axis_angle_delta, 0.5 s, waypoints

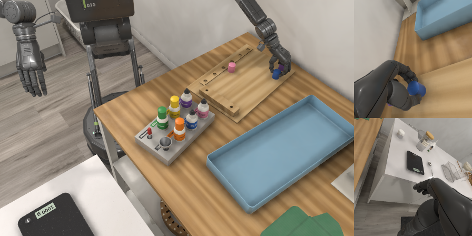R 518 -219 317, 0 0 -100, 100 0 0, 96, tips 15 -12 123, 21 106 124, 4 106 125, -13 107 122, -28 104 102. L 377 755 43, 0 0 -100, -66 -75 0, 26, tips 15 -26 125, 24 -66 126, 6 -67 125, -10 -40 63, -21 -40 57. Base. Camera 1396 43 1081, -62 14 -77, 22 98 0

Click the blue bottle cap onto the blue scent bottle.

right position: 0.0 0.0 0.0
left position: 2.9 -6.1 6.2; rotation: 0.00 0.01 -1.00 1.4; gripper: 1.1; thumb: 0.1 -1.0 -0.2; index: -0.1 0.5 -0.1; middle: 0.0 0.5 -0.2; ring: 0.0 0.0 -0.5; little: 0.0 0.0 -0.3
base: 0.0 0.0 0.0
